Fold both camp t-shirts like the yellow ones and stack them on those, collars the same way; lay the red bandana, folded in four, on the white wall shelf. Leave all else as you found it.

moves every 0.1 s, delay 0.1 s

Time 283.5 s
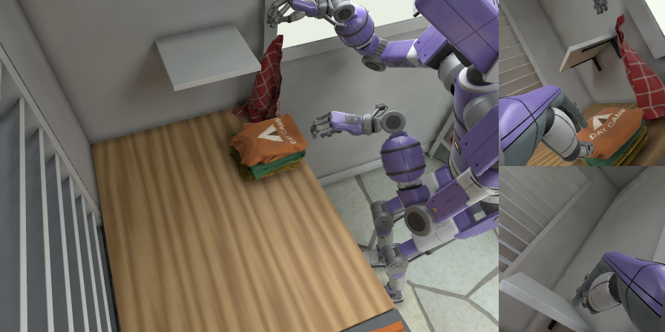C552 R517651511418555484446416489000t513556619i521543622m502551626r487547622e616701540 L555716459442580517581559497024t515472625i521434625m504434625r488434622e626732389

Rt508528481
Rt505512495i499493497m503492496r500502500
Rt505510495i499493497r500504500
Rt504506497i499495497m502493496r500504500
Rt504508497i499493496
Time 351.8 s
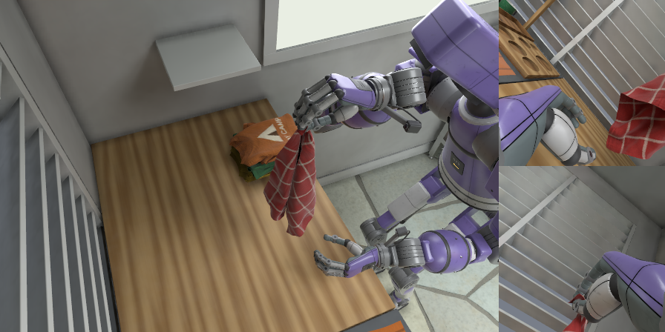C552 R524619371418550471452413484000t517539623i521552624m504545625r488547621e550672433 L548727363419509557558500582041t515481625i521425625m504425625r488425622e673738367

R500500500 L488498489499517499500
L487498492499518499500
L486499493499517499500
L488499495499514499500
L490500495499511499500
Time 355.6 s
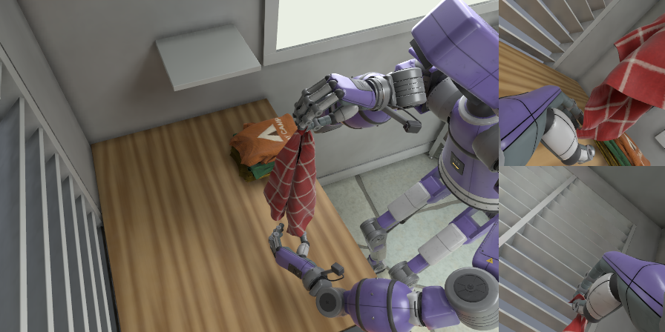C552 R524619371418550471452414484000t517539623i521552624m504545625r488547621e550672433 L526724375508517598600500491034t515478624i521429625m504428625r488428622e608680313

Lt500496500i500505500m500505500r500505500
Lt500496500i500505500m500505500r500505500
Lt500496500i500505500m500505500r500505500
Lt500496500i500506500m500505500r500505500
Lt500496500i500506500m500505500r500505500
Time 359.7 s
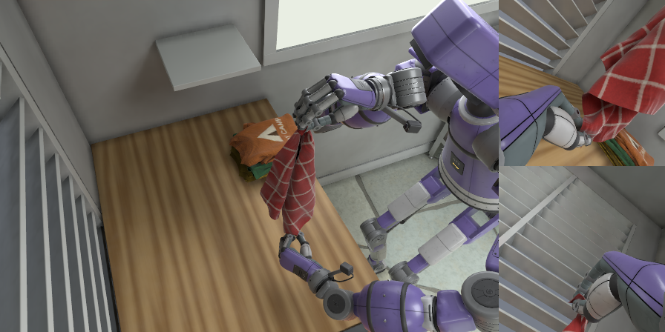C552 R524619371418550471452413484000t517539623i521552624m504545625r488547621e550672433 L529719370507526596599506492000t515461625i522450626m505453626r488453622e612675308

L505486487494500504500
L504490490496500503500m500505497
L502495495498500502500
hold
hold
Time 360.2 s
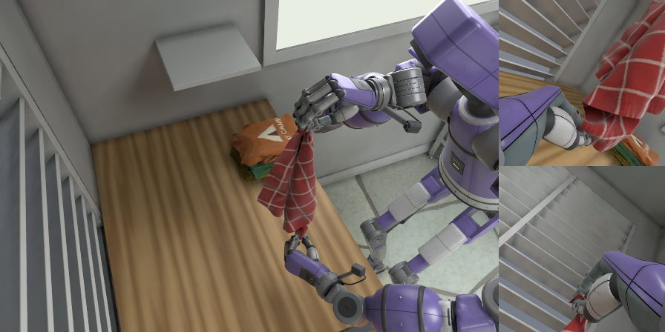C552 R524619371418550471452413484000t517539623i521552624m504545625r488547621e550672433 L531714364504534594599511491000t515460625i522450626m504453626r488453622e617669304

hold
hold
hold
hold
hold
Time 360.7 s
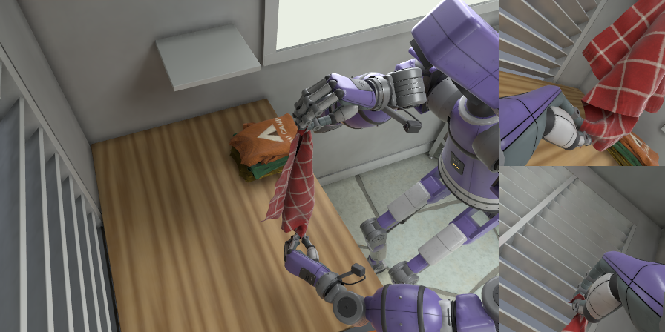C552 R524619371418550471452414484000t517539623i521552624m504545625r488547621e550672433 L531713364505534594599511491000t515460625i522450626m504453626r488453622e616669304

hold
hold
hold
hold
hold
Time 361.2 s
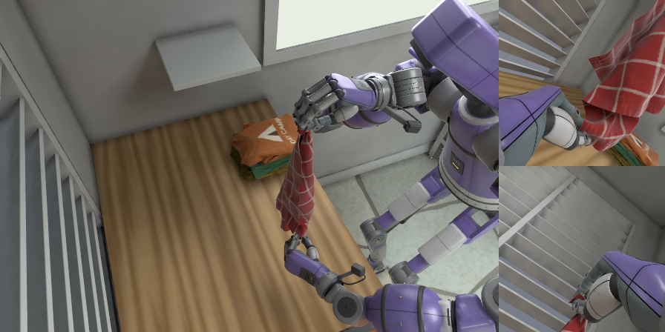C552 R524619371418550471452413484000t517539623i521552624m504545625r488547621e550672433 L531713365505534594599511491000t515460625i522450626m504453626r488453622e616669304

hold
hold
hold
hold
hold
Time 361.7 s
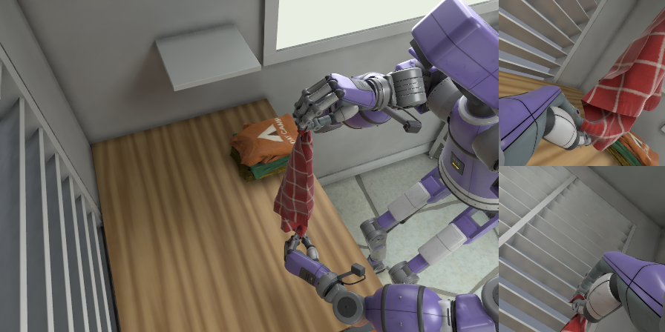C552 R524619371418550471452414484000t517539623i521552624m504545625r488547621e550672433 L531713365505534594599511491000t515460625i522450626m504453626r488453622e616669304

hold
hold
hold
hold
hold
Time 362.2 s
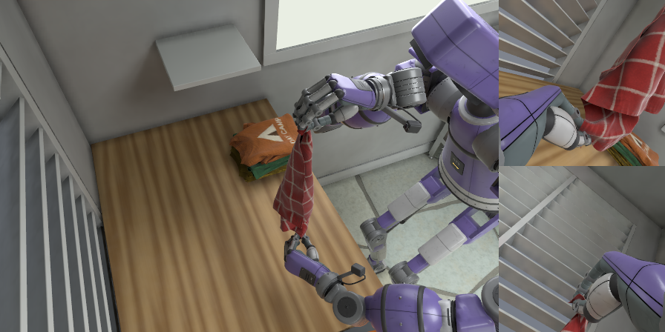C552 R524619371418550471452414484000t517539623i521552624m504545625r488547621e550672433 L531713365505534594599511491000t515460625i522450626m504453626r488453622e616669304

hold
hold
hold
hold
hold
hold
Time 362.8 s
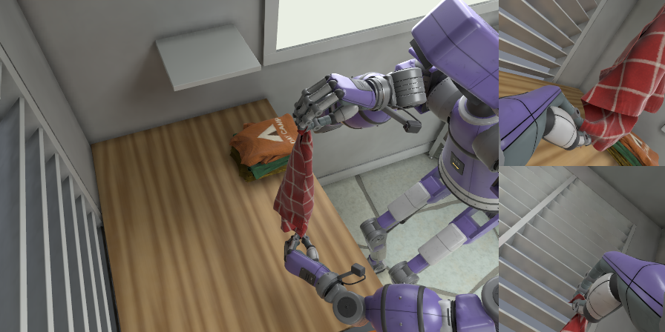C552 R524619371418550471452414484000t517539623i521552624m504545625r488547621e550672433 L531713365505534594599511491000t515460625i522450626m504453626r488453622e616669304

hold
hold
hold
hold
hold
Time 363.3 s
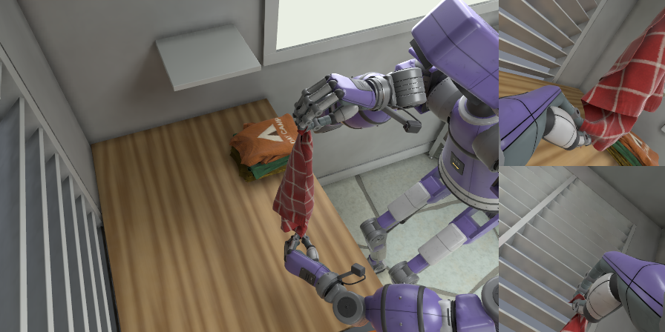C552 R524619371418550471452414484000t517539623i521552624m504545625r488547621e550672433 L531713365505534594599511491000t515460625i522450626m504453626r488453622e616669304

hold
hold
hold
hold
R497506505500499499500 L501496496499499501500
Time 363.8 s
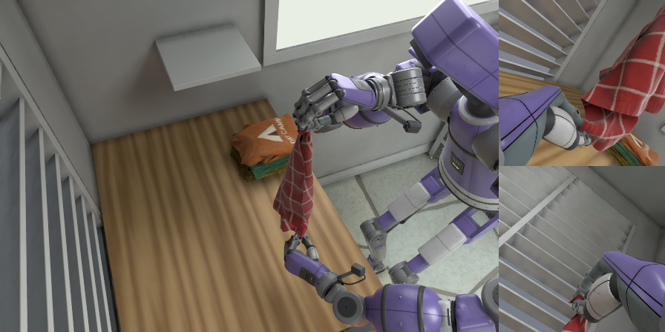C552 R524619371418550471452414484000t517539623i521552624m504545625r488547621e550672433 L531713365505534594599511491000t515460625i522450626m504453626r488453622e616669304

R494512511500498498500e494505520 L502490491497499503500
R491520519501498497500e492507532 L504484485495500506500
R489525523501497496500 L505481482494500508500
R488528524501496495500e500529528 L506478480494499508500
R489528524501495495500 L506478481494499508500
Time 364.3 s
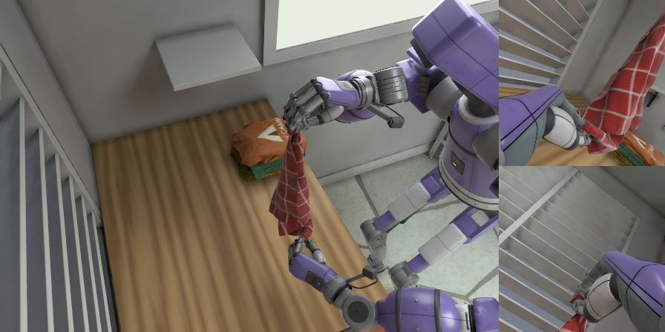C552 R519630380423555468448417480000t517539623i521552624m504545625r488547621e548680447 L533705356499542591597521491000t515460625i522450626m504453626r488453622e623663300

R489529523501495494500 L506476482493498509500
R489530523500496494500 L505475483493498509500
R490531522500496493500 L505474484493498510500
R490532521501495493500 L505473485493498510500
R491532518501494493500 L504472487493497510500
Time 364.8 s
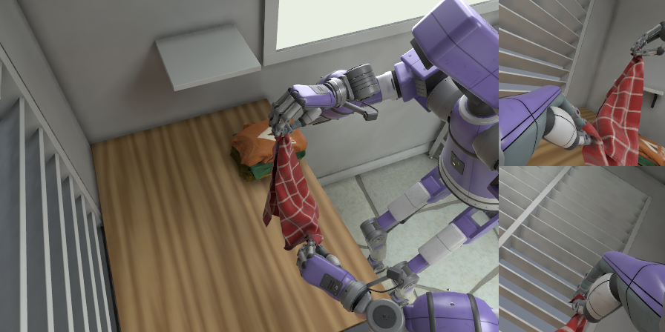C552 R514647392434564461441423474000t517539623i521552624m504545625r488547621e552694464 L535692347487553584592537491000t515460625i522450626m504453626r488453622e633657296

R493532515501494492500 L503471489493497510500
R494533512500495492500 L502470491492497510500
R495532508500495492500 L501471494493496510500
R497533505500494491500 L501470497493495510500
R498531503500495491500e511511517 L500470500493495510500
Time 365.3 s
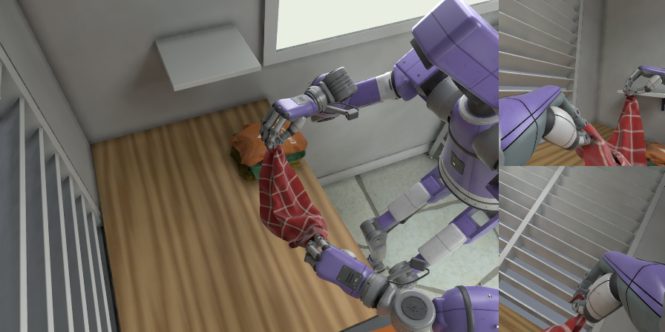C552 R511664398447572456434432468000t517539623i521552624m504545625r488547621e558703474 L535678342472559575585551492000t515460625i522450626m504453626r488453622e640653295

R499531501500495491500 L500469501493495510500
R500532501500494491500 L500469501493495510500
R501531500499494491500 L499470501494495510500
R502531500499494490500 L499469503494494510500
R503531500499494489500 L499468504494493510500
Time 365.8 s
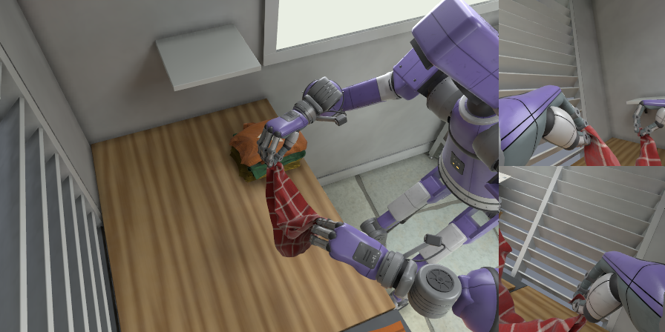C552 R512683398467580450426445460000t517539623i521552624m504545625r488547621e566710483 L534659343451561562574567492000t515460625i522450626m504453626r488453622e647647294

R504530500498494489500 L499468505494493510500
R504530499498495489500 L498468506494493510500
R505530498498495489500t500512496 L497469507494493509500
R506530497498495488500 L497469508495493509500
R506529497497495488500i499492497 L497468510495493510500
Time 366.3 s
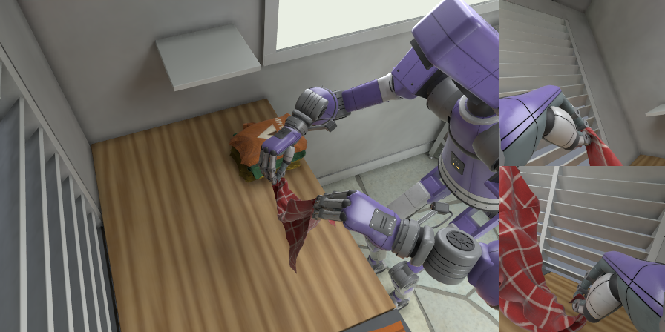C552 R516698397488582445421458455000t517539623i521552625m504546625r488547621e571714486 L533643345435557549563577493000t515460625i522450626m504453625r488453622e649641295

R507528495497495488500 L496468511495492510500
R508528494497495488500 L496469512495492509500
R507523494498497490500 L496475511496494507500
R505516496498498492500 L497482509498495505500
R503509497 L498490505
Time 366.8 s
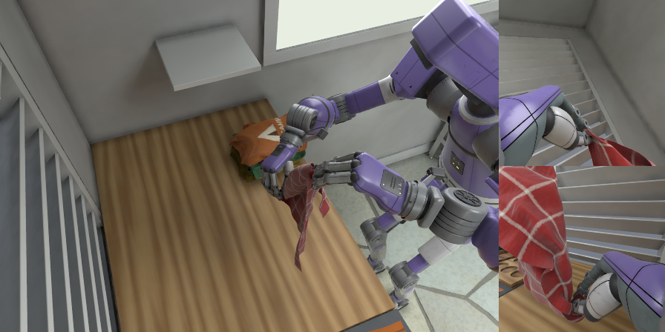C552 R520712394509580440418473450000t517539623i521552625m504546625r488547621e575718487 L530627350421550535551586494000t515460625i522450626m504453625r488453622e647633298

hold
hold
hold
hold
hold
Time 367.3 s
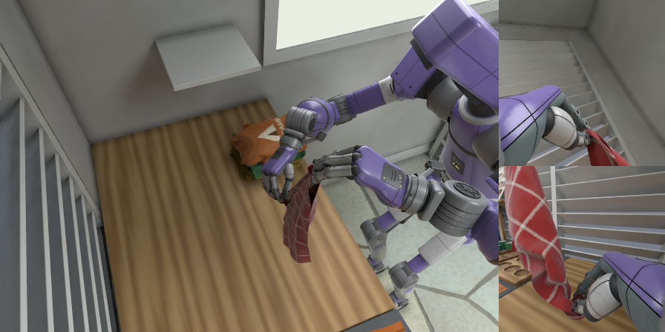C552 R521713394512579440417474450000t517539623i521552625m504546625r488547621e576718487 L530626351420549534550587494000t515460625i522450626m504453625r488453622e646631299

hold
hold
hold
hold
hold
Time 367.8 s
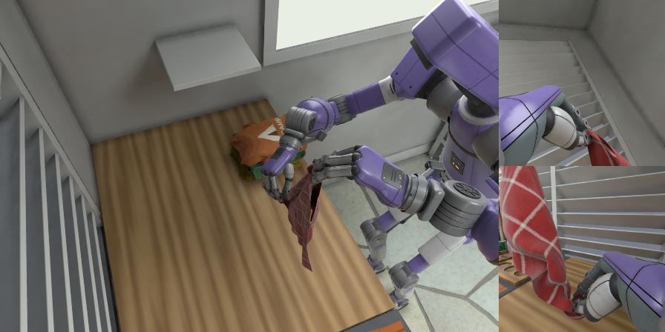C552 R521713394511579440417474450000t517539623i521552625m504546625r488547621e576718487 L530626351420549534550586494000t515460625i522450626m504453625r488453622e646631299

hold
hold
hold
hold
hold
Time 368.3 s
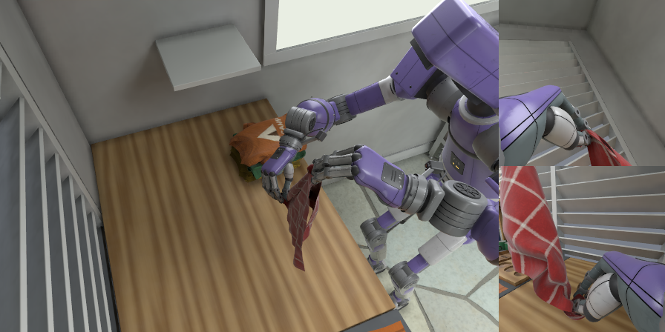C552 R521713394511579440417474450000t517539623i521552625m504546625r488547621e576718487 L530626351420549534550586494000t515460625i522450626m504453625r488453622e646631299

hold
hold
hold
hold
hold
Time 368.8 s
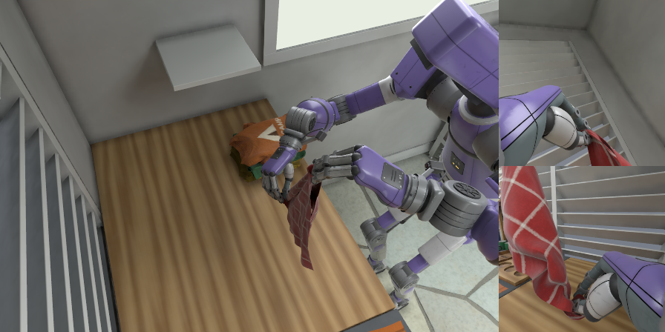C552 R521713394511579440417474450000t517539623i521552625m504546625r488547621e576718487 L530626351420549534550586494000t515460625i522450626m504453625r488453622e646631299

hold
hold
hold
hold
hold
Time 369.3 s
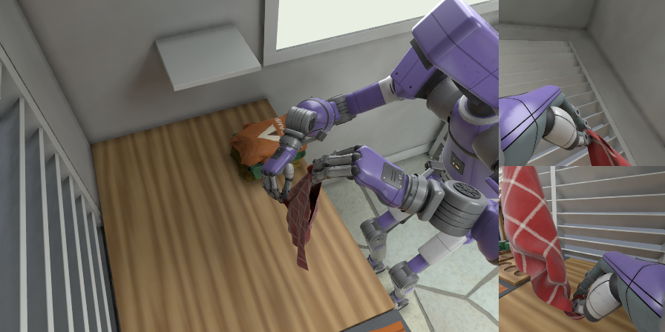C552 R521713394511579440417474450000t517539623i521552625m504546625r488547621e576718487 L530626351420549534550586494000t515460625i522450626m504453625r488453622e646631299

hold
hold
hold
hold
hold
